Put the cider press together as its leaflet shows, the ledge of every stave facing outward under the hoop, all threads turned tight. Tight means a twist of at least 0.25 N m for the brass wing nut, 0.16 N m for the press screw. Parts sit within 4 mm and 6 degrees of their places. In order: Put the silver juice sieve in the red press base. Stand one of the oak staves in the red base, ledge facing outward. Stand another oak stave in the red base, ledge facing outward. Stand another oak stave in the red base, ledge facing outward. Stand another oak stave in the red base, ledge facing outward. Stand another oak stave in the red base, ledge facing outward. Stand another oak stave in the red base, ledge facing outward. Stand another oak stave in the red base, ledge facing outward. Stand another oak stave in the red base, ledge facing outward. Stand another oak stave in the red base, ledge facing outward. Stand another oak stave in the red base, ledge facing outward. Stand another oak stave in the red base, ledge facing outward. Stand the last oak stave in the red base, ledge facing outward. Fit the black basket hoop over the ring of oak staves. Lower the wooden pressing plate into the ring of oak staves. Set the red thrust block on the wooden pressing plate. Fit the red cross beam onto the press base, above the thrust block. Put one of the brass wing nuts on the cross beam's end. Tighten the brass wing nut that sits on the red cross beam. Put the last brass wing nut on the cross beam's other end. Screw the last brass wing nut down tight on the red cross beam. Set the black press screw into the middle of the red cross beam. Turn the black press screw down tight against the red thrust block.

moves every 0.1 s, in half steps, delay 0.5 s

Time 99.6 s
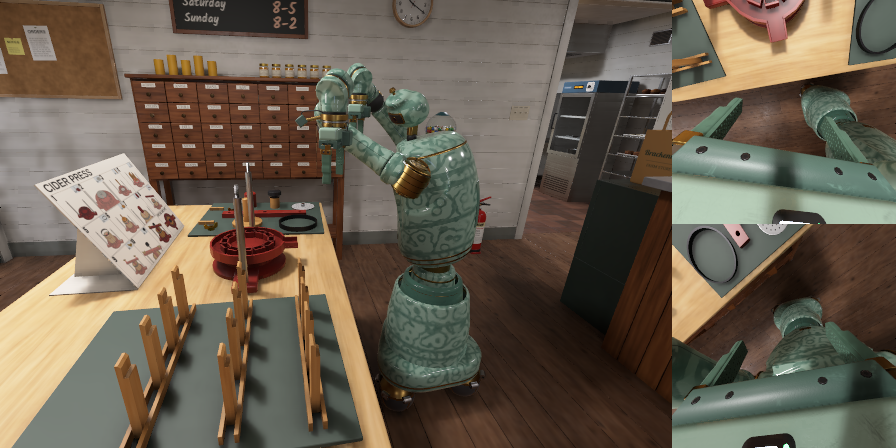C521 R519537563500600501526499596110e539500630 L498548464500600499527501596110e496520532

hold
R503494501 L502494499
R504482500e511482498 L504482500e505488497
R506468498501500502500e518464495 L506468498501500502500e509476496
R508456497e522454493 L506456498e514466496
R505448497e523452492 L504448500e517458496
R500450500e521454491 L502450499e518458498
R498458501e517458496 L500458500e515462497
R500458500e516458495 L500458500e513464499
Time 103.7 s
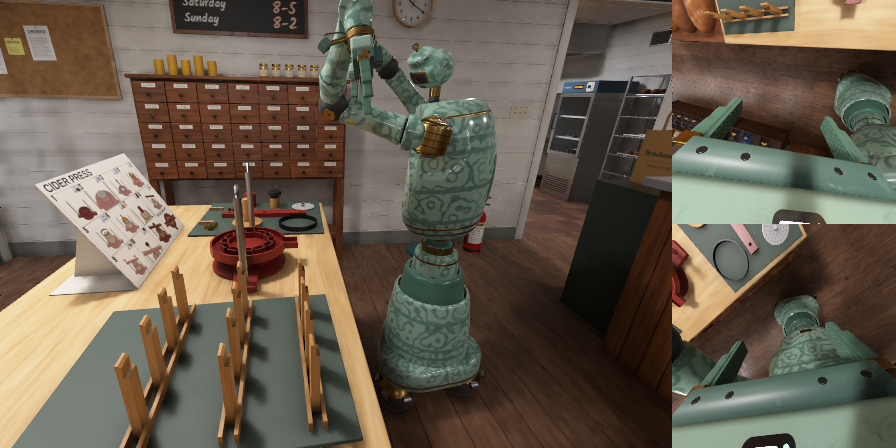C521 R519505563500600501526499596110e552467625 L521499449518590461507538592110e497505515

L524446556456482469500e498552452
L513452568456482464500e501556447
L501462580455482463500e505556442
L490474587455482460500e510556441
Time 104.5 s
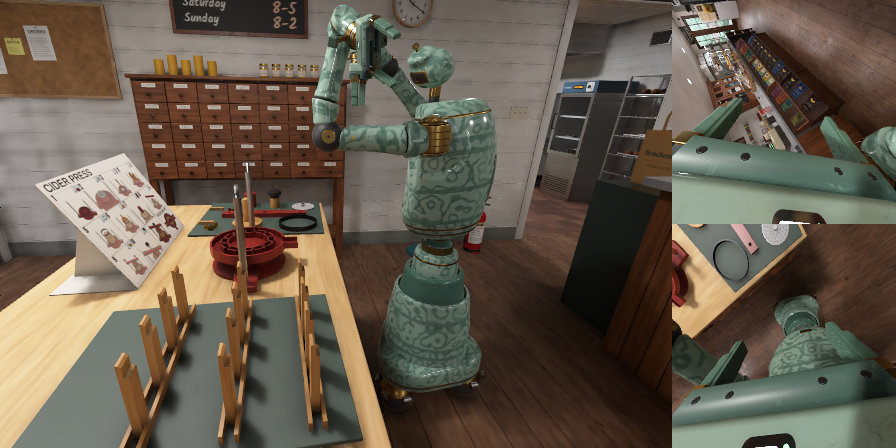C521 R519505563500600501526499596110e552467625 L534476469560535428515583553110e494527494

L414462570472446411500e532496417
L450502611455380455500e547486396
L485542624428374513500e552472400
L527556601406430551500e537470436
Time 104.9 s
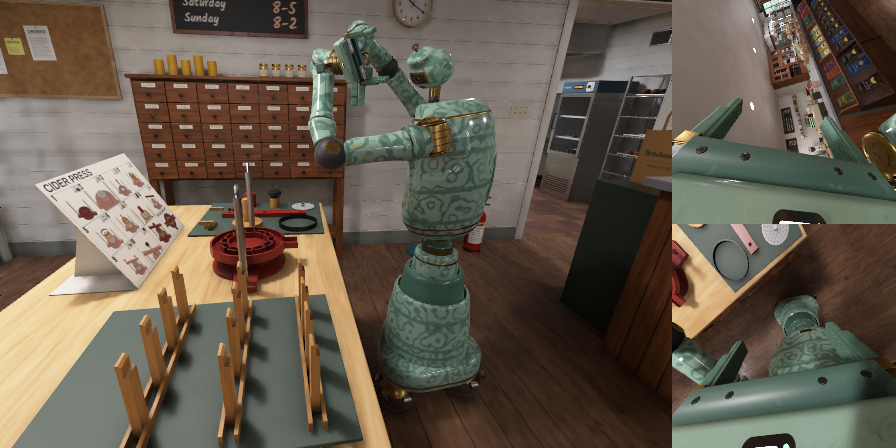C521 R519505563500600501526499596110e552467625 L519468486562473426561576524110e498536481

L561552573397478554500e518472469
L566552562395488548500e511474481
L549558554398482542500e507476488
L529560545401472535500e509476487
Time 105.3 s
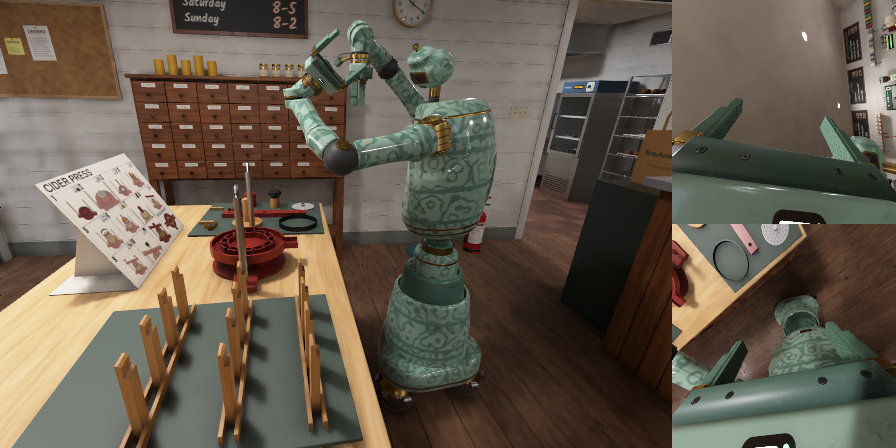C521 R518505563500600501526499596110e552467625 L509470506582443492554572543110e506533461

L513560542405460530500e510476486
L496556538412450526500e508476490
L481550534420442520500e510478489
L467544526431434515500e510482489
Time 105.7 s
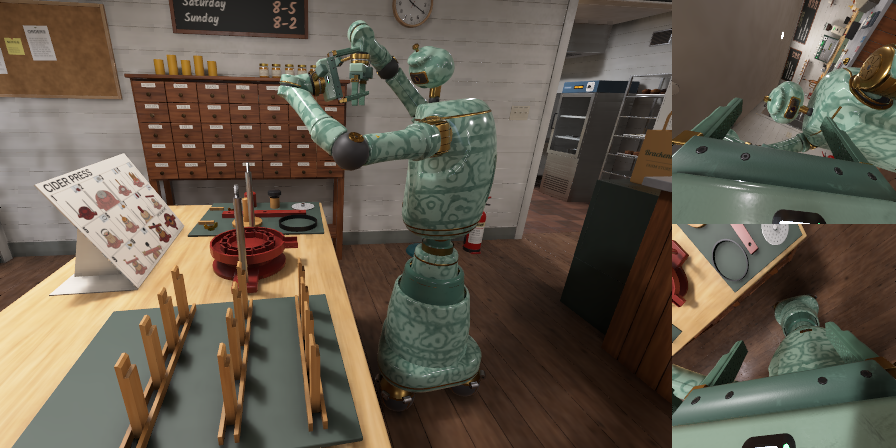C521 R519505563500600501526499596110e552467625 L521482521594488533520596479110e510528456

L454536518441428512500e511480488
L445530511446422509500e513476487
L446540504444424505500
L455558493441434497500e514468489
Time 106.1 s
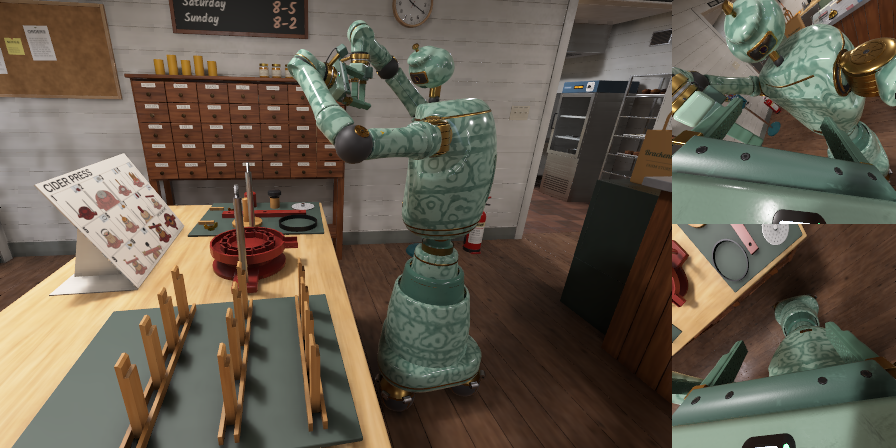C521 R519505563500600501526499596110e552467625 L521495529576534556523566428110e512523454

L466564484444446493500e512466492
L469558475446452494500e512464492
Re498498501 L471550466452454495500e515466493
L476546463457454496500e516472492
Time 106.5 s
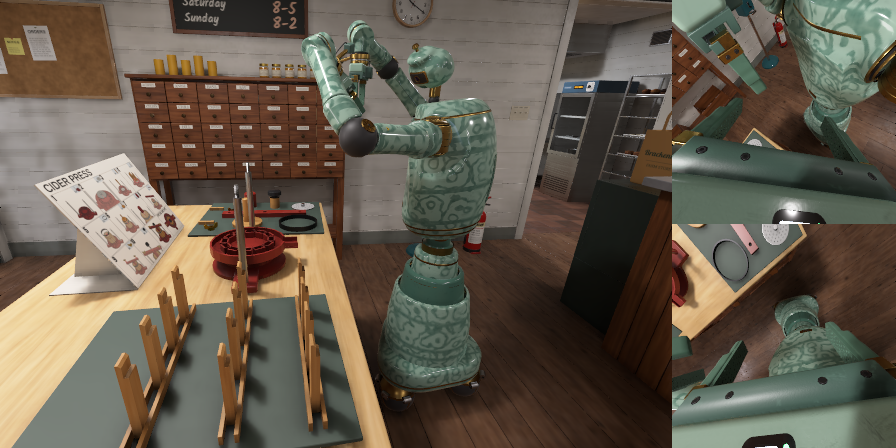C521 R519505563500600501526499596110e552467625 L510504532537566565562535429110e514518451

L479542459461454499500e516476492
L479534459465456501500e515478493
L481528460469460501500e515480493
L486524459472462501500e515482493
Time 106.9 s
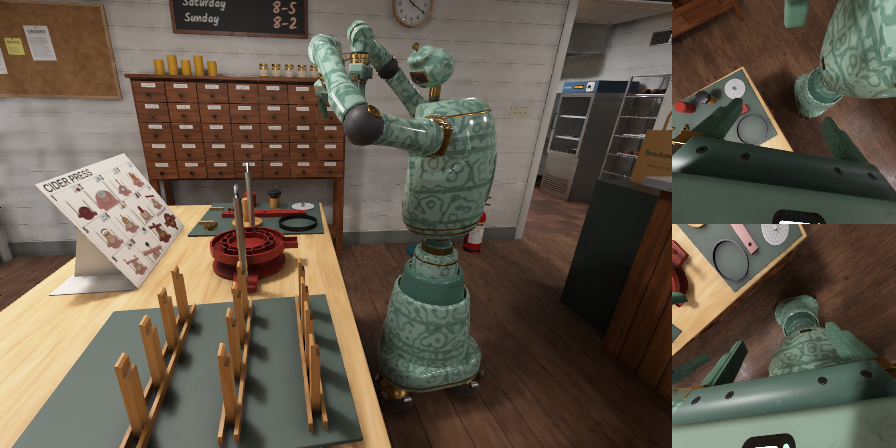C521 R519505563500600501526499596110e552467625 L502517527519588544587506451110e517511449

L488520463475464502500e511486495
L488516467479468504500e511486495
L491514468483472504500e513488494
L493512471485476503500
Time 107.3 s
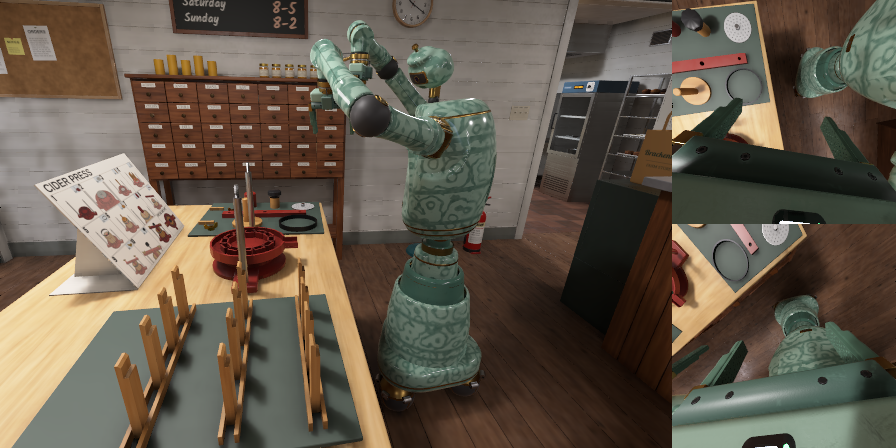C521 R519505563500600501526499596110e552467625 L497526518508597524598496483110e521507447

L495508477487480501500
L495506482489484502500
L499504487492488503500
L501504490494492502500
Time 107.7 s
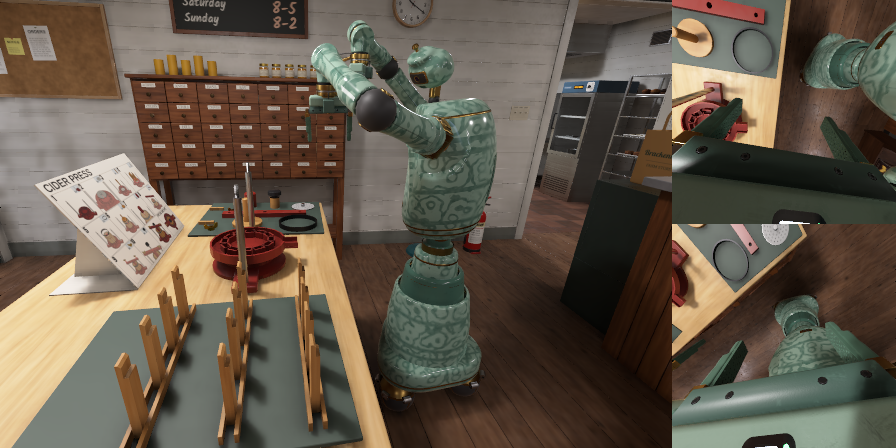C521 R519505563500600501526499596110e552467625 L494530510502600509599497509110e524504446

L501502494e504492500
L501500497500498500500
L500498500
hold
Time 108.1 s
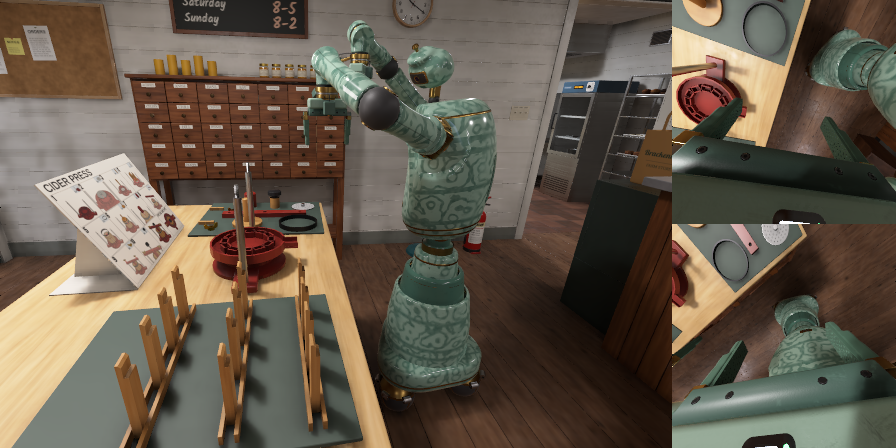C521 R519505563500600501526499596110e552467625 L493531505500600501597499523110e524503445

hold
hold
hold
L503498501
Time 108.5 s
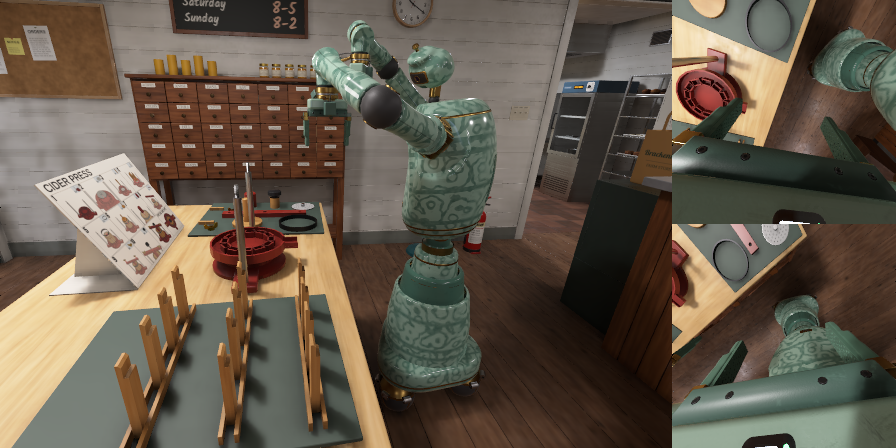C521 R519505563500600501526499596110e552467625 L493532505500600500597500525110e525503445

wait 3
B501502501
B502509504
B504517507
B507525510
B509533514
B510540517
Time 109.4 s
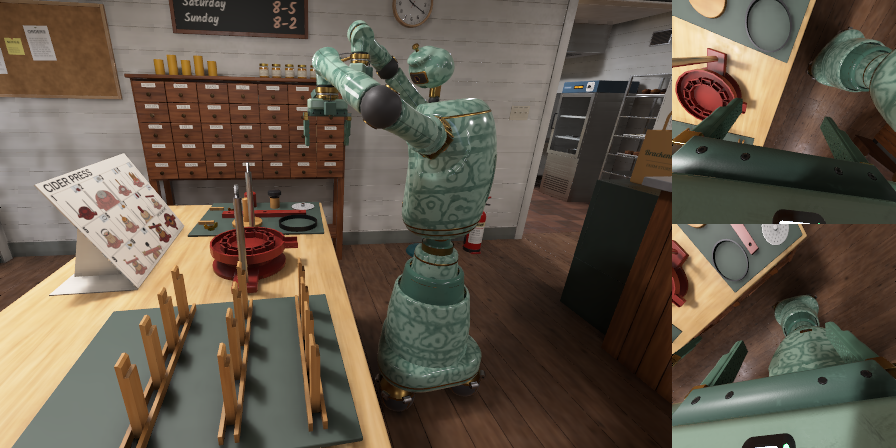C521 R519505563500600501526499596110e551467625 L493532505500600500597500525110e525503444

B512546519
B513552521
B514556523
B515559524
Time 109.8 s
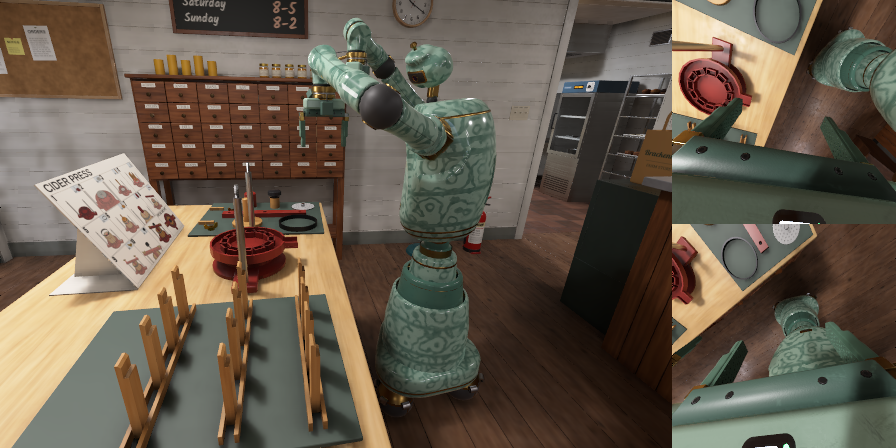C521 R513505551500600500523500597110e544467614 L489532491500600500596500528110e523503432

B515560525
B515560525
B515560525
B515558524
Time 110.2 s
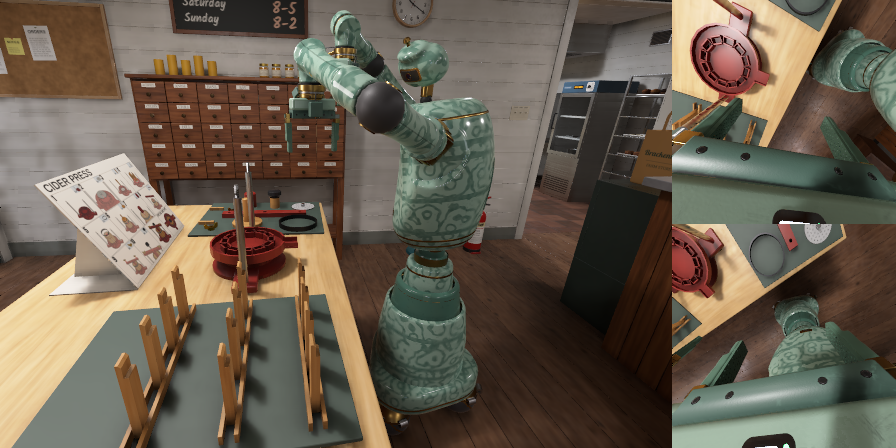C521 R501505520500600501516499599110e529467589 L482532460500600500594500535110e520503407

B514554522
B513550521
B511545519
B510538516
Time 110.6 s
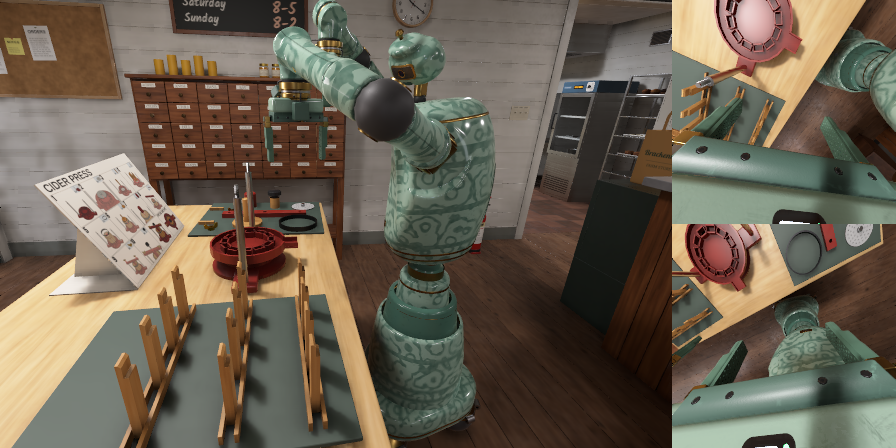C521 R492505492500600501509499600110e513467559 L477532430500600500591500541110e519503377

B508530512
B506522509
B504514506
B501506502
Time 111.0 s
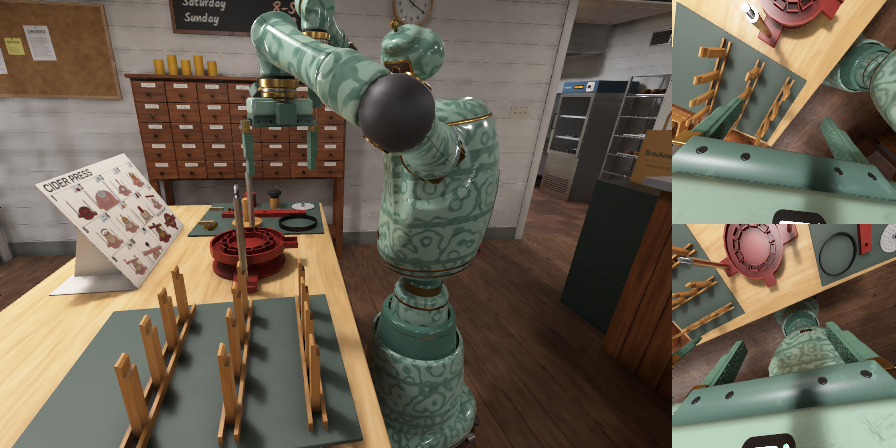C521 R485505465500600501503499600110e502467533 L474532402500600500588500547110e519503351

hold
hold
hold
hold
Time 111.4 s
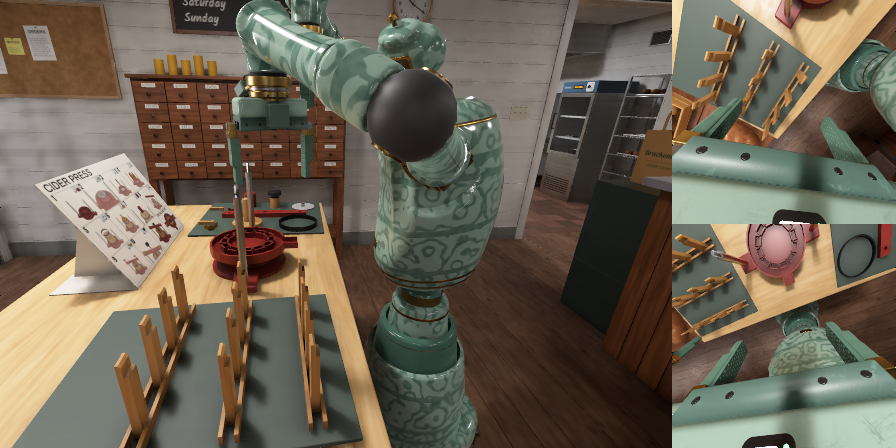C521 R482505452500600501500499600110e498467521 L473532389500600501587500550110e520503340

hold
hold
R498518530500504500500
R495538558500510500460
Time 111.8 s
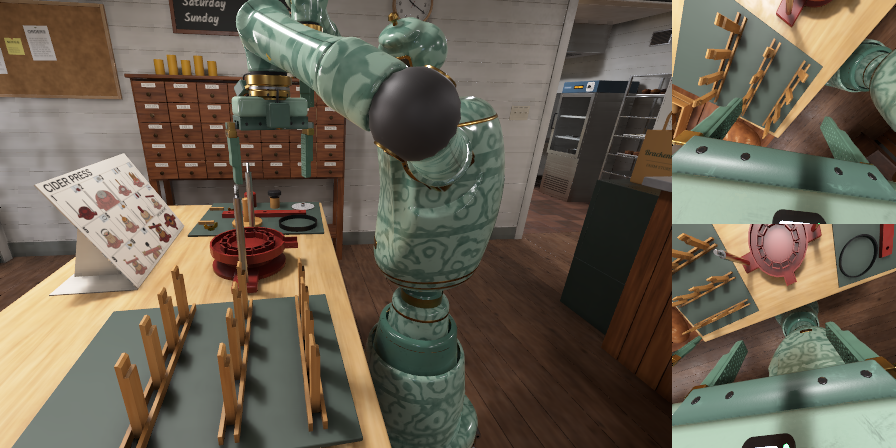C521 R483505452500600501500499600110e498467520 L473532389500600500587500549110e520503339

R489552583500514500460
R488560596500516500460
R490564599500518500475
R490564599500518500500
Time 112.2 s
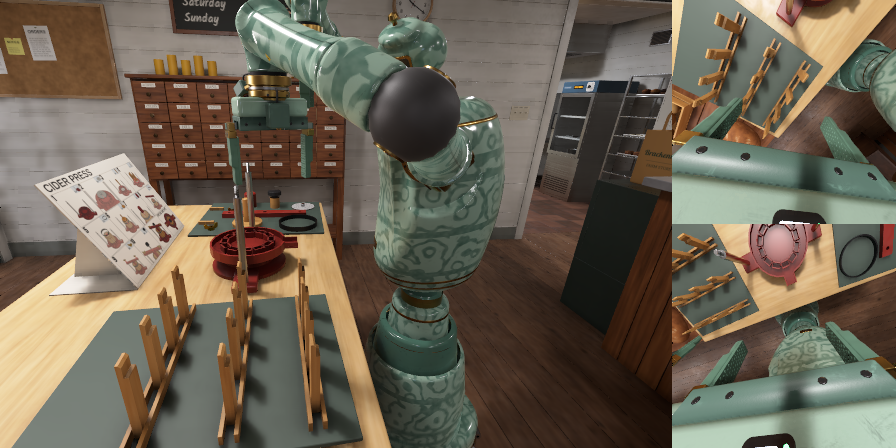C521 R483506454500600501501499600110e497468523 L474532388500600500587500549110e520503339

R488566600502518499500
R488566600502516499500
R491564601502516499500
R491564601503518501500
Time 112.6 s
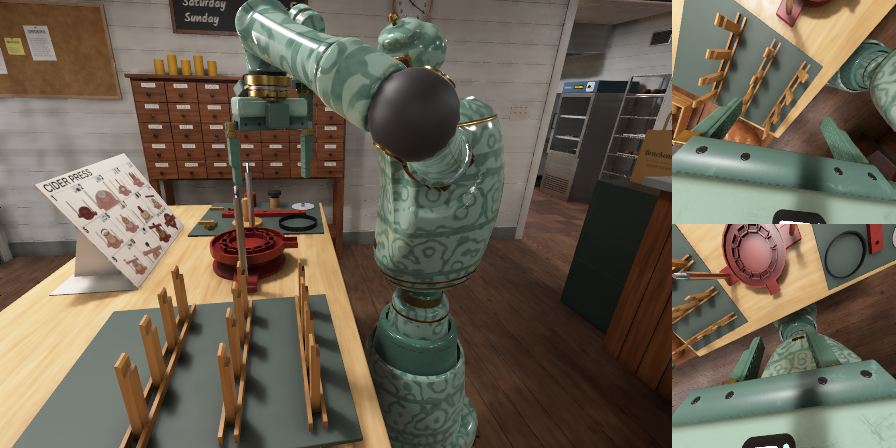C521 R480520474500600500513500599045e492475545 L473532389500600500587500549110e520503339

R488564600501518502500
R488564600500518500500
R488564600502518499500
R488566600502516499500
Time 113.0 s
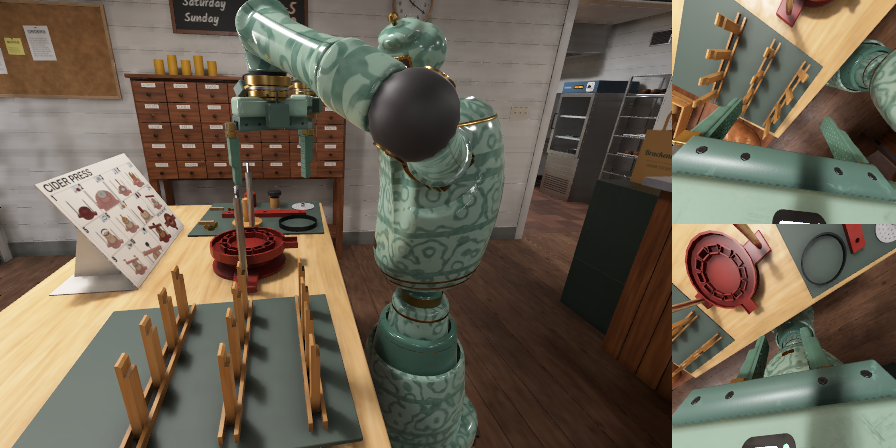C521 R478534496500600500526500597045e494485567 L473532389500600500587500549110e520503339

R487566601503516501500
R487564601503518501500
R487564601501518502500
R488564600501516502500
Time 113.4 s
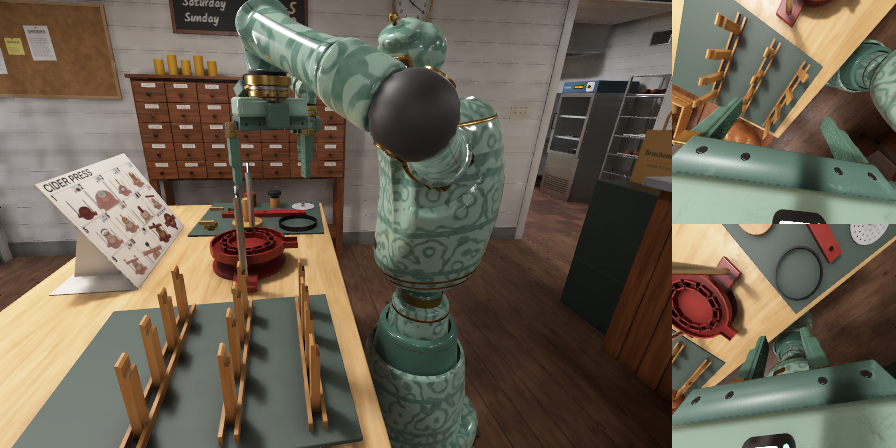C521 R476549518500600499539501592045e503497586 L473532389500600500587500549110e520503339

R488564600503516501500
R487566601502518499500
R486566604502518499500
R486566604503518501500
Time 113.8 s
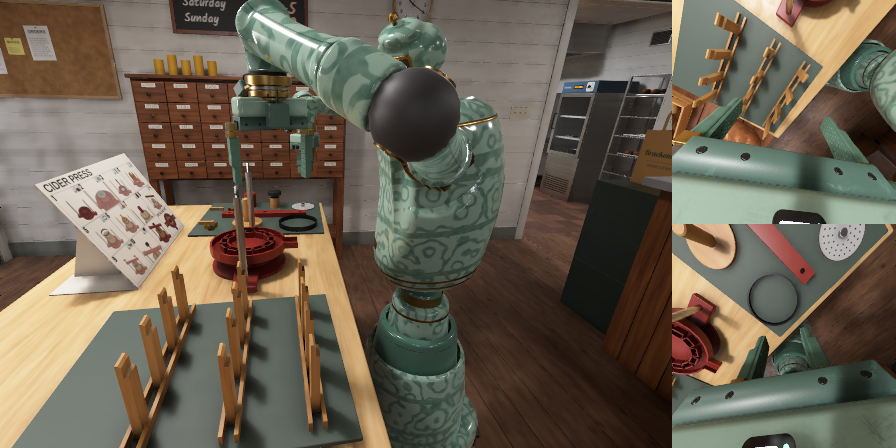C521 R473564540500600499550501586045e517509599 L473532389500600500587500549110e520503339

R488564603501518502500
R489564597501516502500
R490560573503512501500
R493550545503508501500
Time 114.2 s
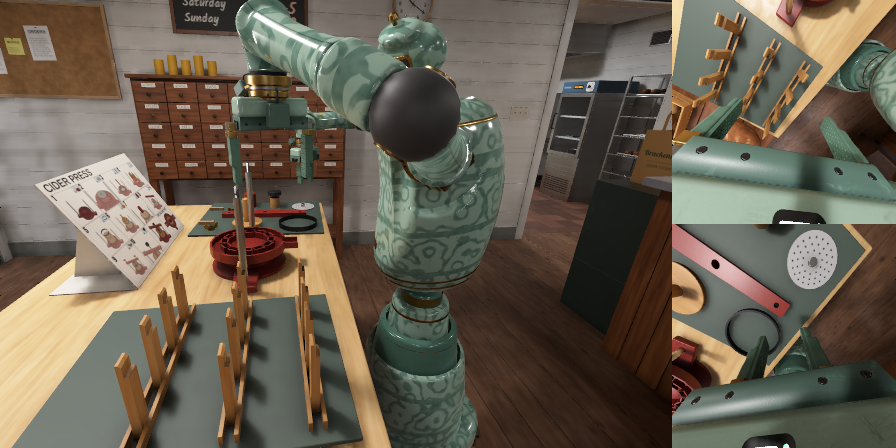C521 R471579562501600499561500579045e530519605 L473532389500600500587500549110e520503339

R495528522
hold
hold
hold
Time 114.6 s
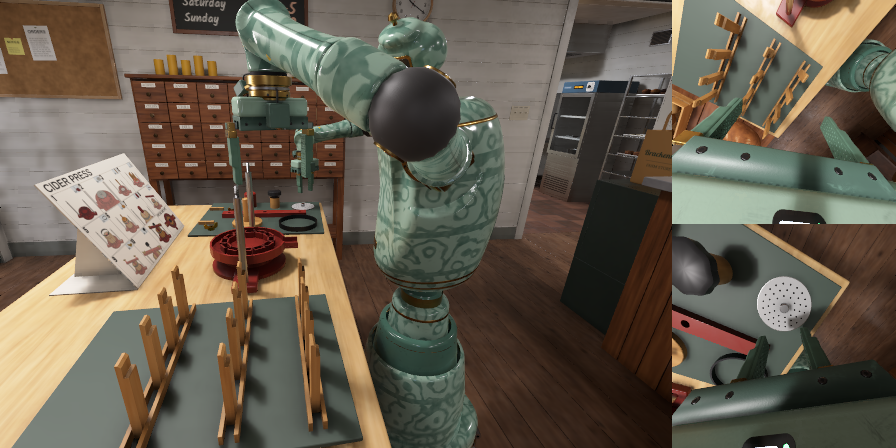C521 R469593582501600499570500572045e536524606 L473532389500600500587500549110e520503339

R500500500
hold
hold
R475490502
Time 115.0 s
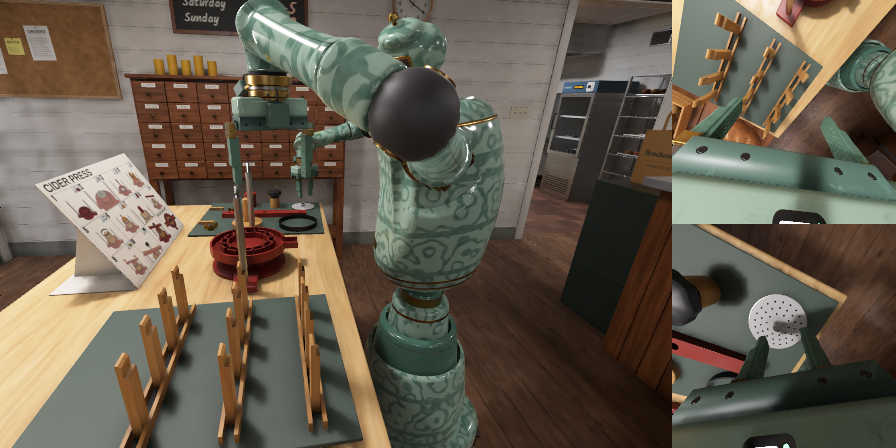C521 R469597584500600500571500571045e536525606 L473532389500600500587500549110e520503339

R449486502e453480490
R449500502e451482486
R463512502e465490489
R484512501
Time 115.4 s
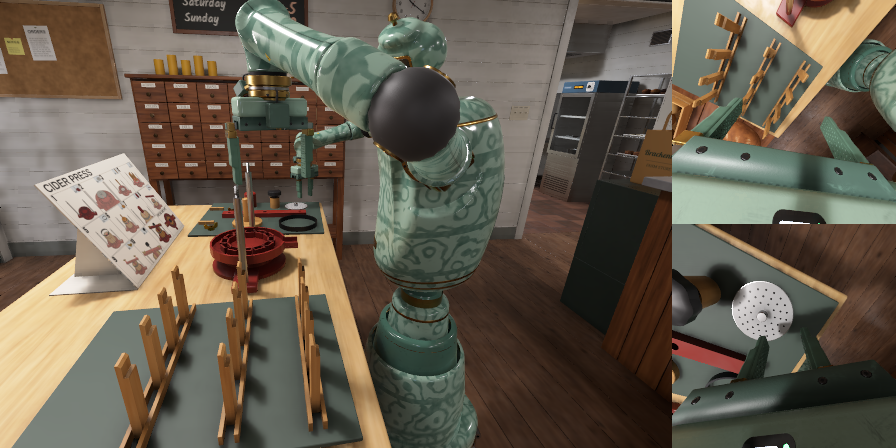C521 R468597584500600500571500571045e536525606 L473532389500600500587500549110e520503339

R494502502499500503500
hold
hold
R501520502
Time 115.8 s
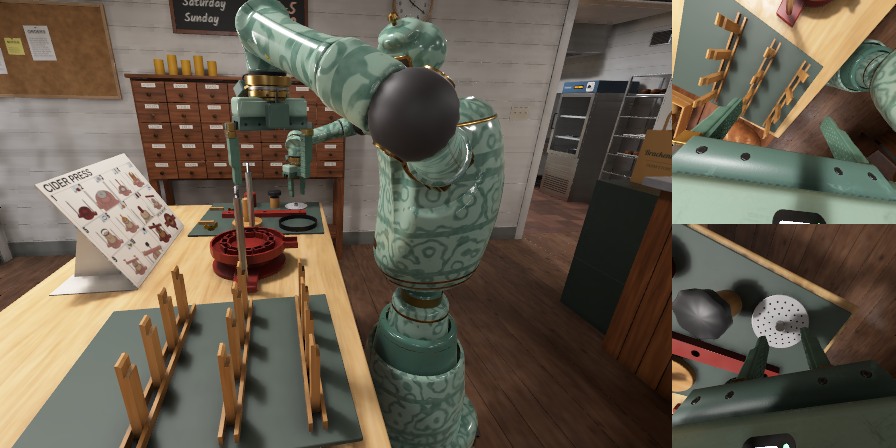C521 R459597585501600500571499571045e526521604 L473532389500600500587500549110e520503339

R501538502
R501542502
R500536500
R502520499
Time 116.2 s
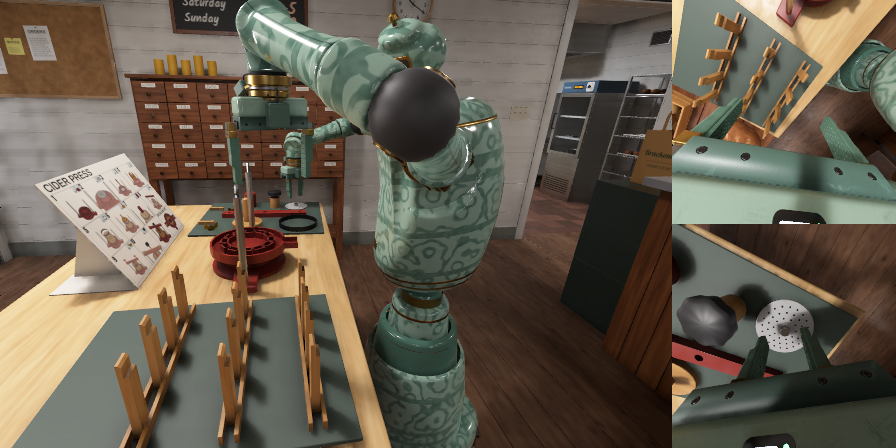C521 R458597585500600500571500571045e525522604 L473532389500600500587500549110e520503339

hold
hold
R500500500500500500460
R500500500500500500460
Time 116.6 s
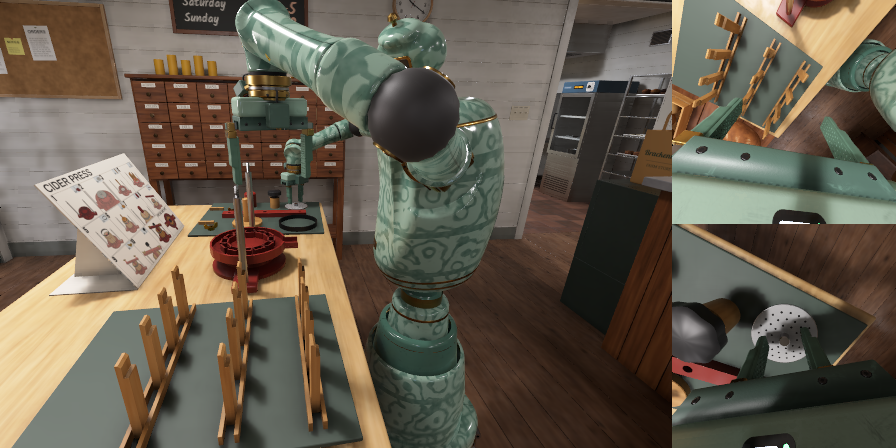C521 R458607585500600500571500571045e523524603 L473532389500600500587500549110e520503339

R500500500500500500460
R503498501500500500484
hold
hold
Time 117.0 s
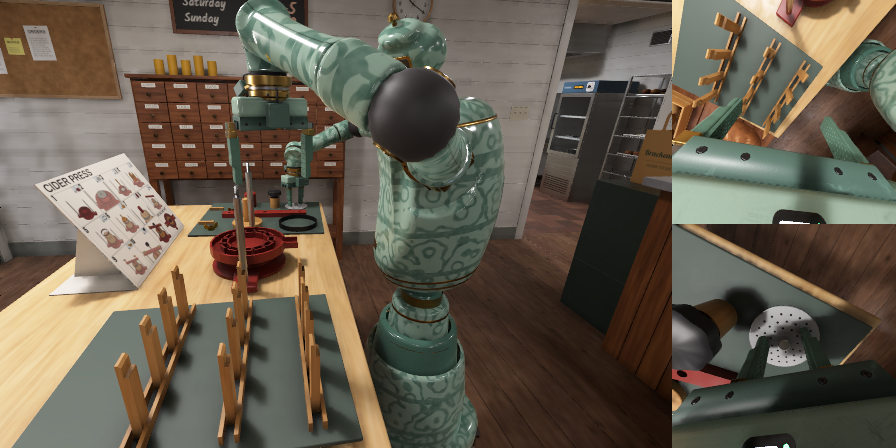C521 R458607585500600500571500571045e523524603 L473532389500600500587500549110e520503339

hold
hold
hold
hold
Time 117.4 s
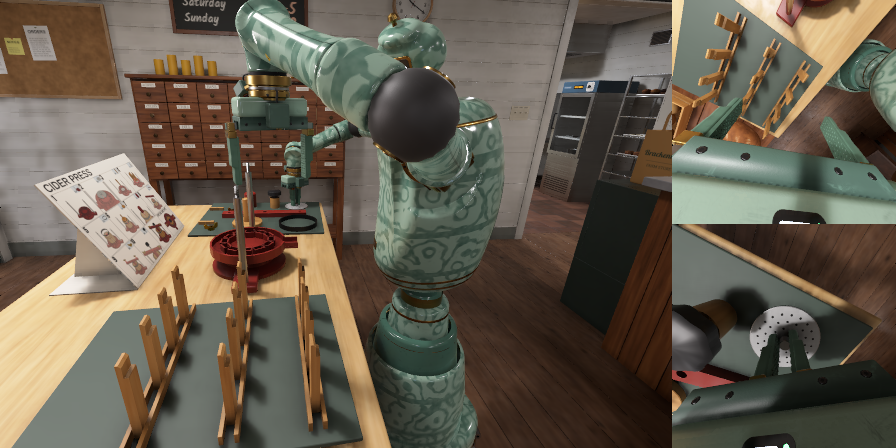C521 R458607585500600500571500571015e523524603 L473532389500600500587500549110e520503339

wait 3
R501464497
R502430492
R501422461500496500500
R500432426502490499500
R499450398502488499500
R498466382500486500500
R501474376499486498500e441472471
R502474373499486498500
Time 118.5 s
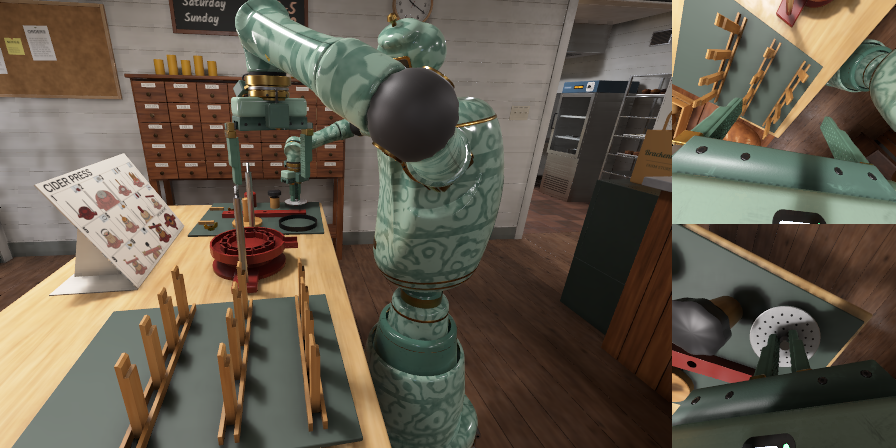C521 R458597584499600500571501571015e525521603 L473532389500600500587500549110e520503339

R500474374498486501500
R501476376498484501500
R501476376497484499500
R502474373499486498500
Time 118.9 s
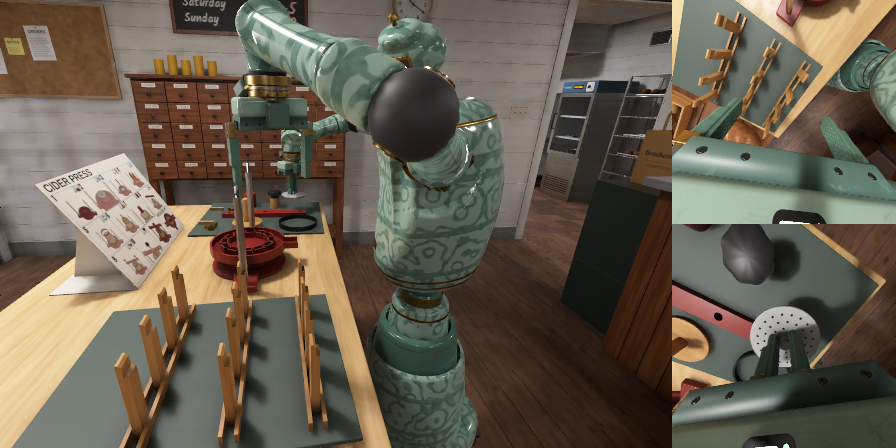C521 R458588561499600501564500577015e515516599 L473532389500600500587500549110e520503339

R502474373500486500500
R502476373498486501500
R501478376497486499500
R501480383497486499500
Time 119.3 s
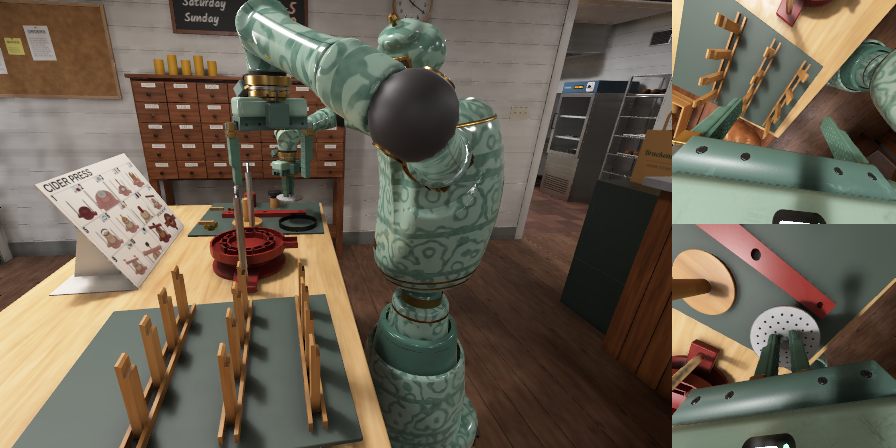C521 R457583534500600501555500584015e499512588 L473532389500600500587500549110e520503339

R500486412498490501500
R498492442498492501500
R493496448498492501500
R488498441498494501500
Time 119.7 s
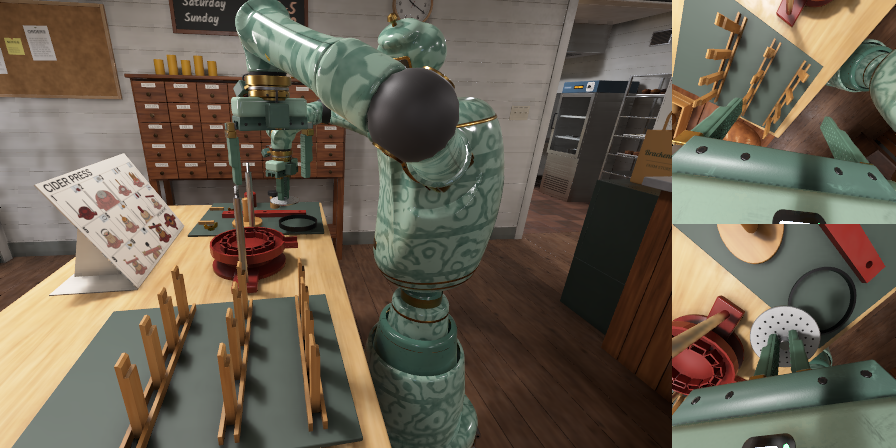C521 R457578506500600501546499589015e484508569 L473532389500600500587500549110e520503339

R486498449500494500500
R484500460500494500500
R469502448498494501500
R452504426498490501500
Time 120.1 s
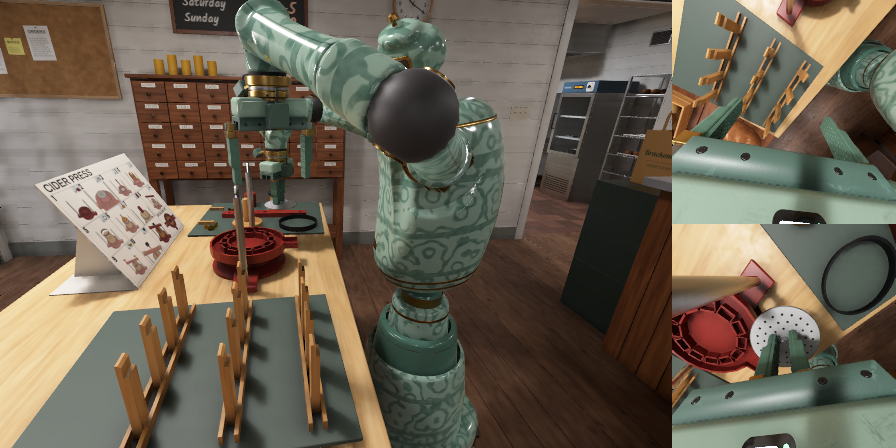C521 R457575489500600500539500592015e478507555 L473532389500600500587500549110e520503339

R441510412498488501500
R442518414498488501500
R460532442499492503500
R481540474499496503500
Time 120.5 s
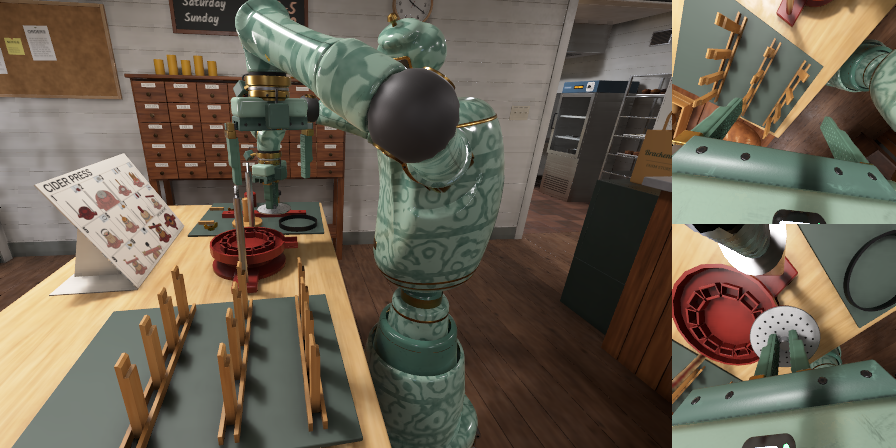C521 R453576478500600500535499594015e475508543 L473532389500600500587500549110e520503339

R493526493
hold
hold
R501498502
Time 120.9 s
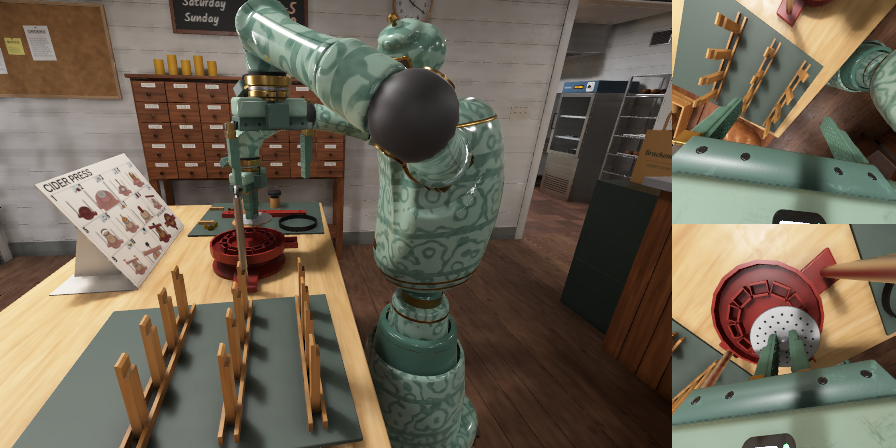C521 R441579460501600500527500596015e473513523 L473532388500600500587500550110e520503339

hold
hold
hold
R501500502
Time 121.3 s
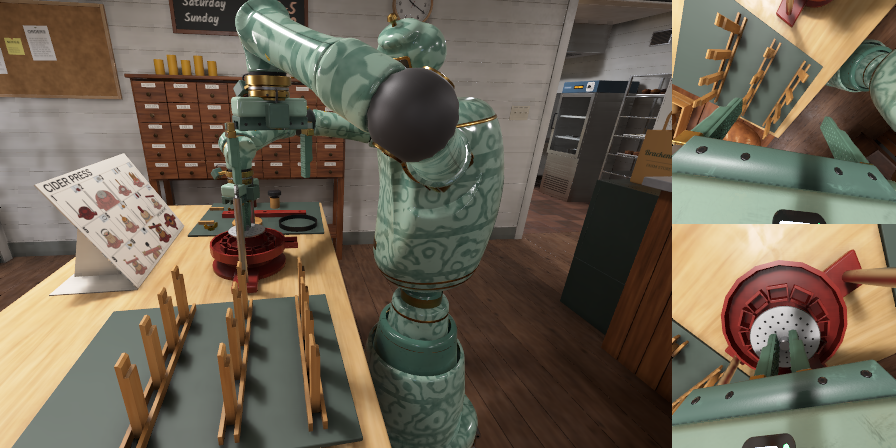C521 R439584458500600500526500597015e473515521 L473532389500600500587500549110e520503339

hold
R501498502
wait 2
R503512498
R506524494
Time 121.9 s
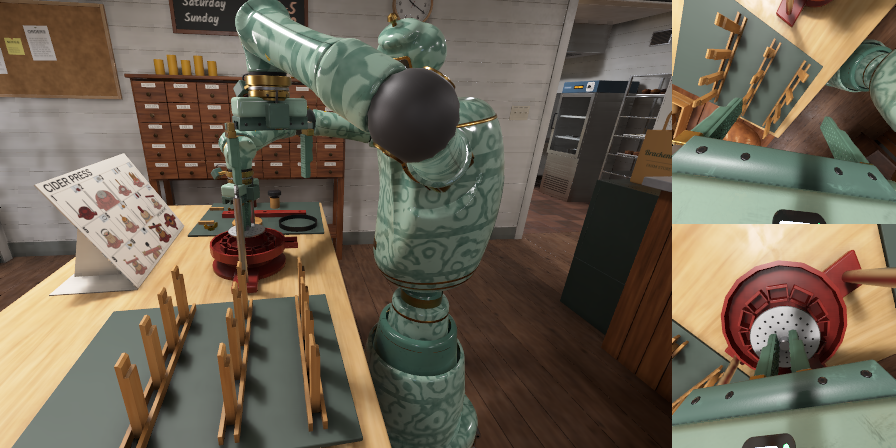C521 R439584458500600500526500597015e473516521 L473532389500600500587500549110e520503339

R504530495
R502530499
R501526502
R503518501
R502514499
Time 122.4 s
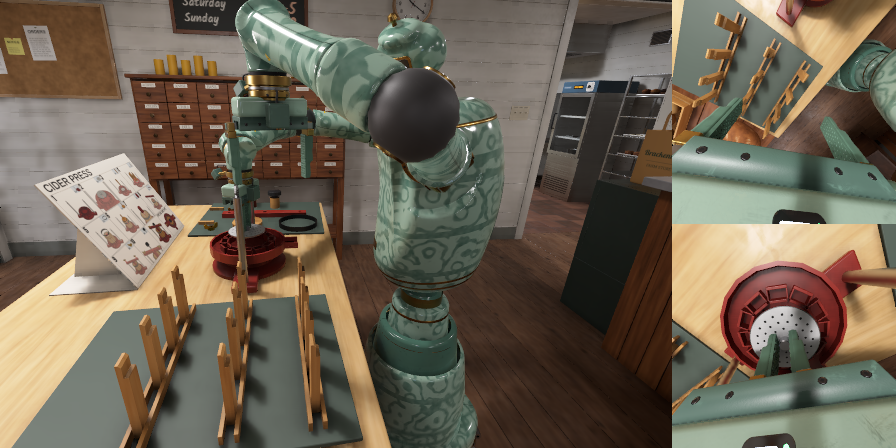C521 R439587458500600500526500597015e472517521 L473532389500600500587500549110e520503339

R500514500
hold
hold
hold
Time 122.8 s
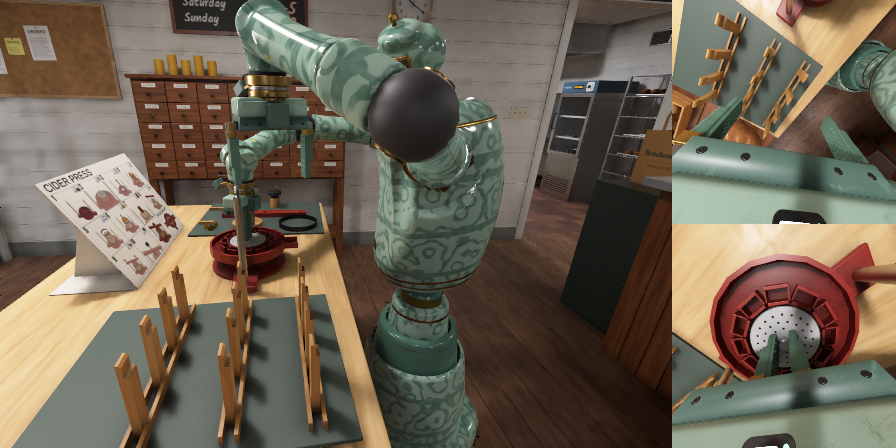C521 R440593458500600500526500597015e472521520 L473532389500600500587500549110e520503339

R500506500500500500519 L475516502500504500460
R500502500 L446534501500510500460
R500470500 L425550501500516500460
R501432502 L410558501500518500460
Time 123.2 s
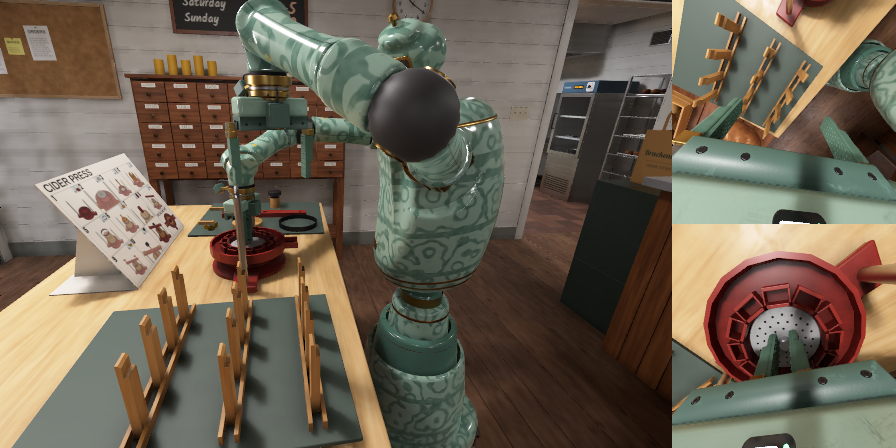C521 R440595457500600500526500597015e472522520 L473532389500600500587500549110e520503339

R503404501 L406560501501518502461
R503392501 L406562501499518503500
R504390502 L406564501499518503500
R506394513500502500500 L404564502499518503500
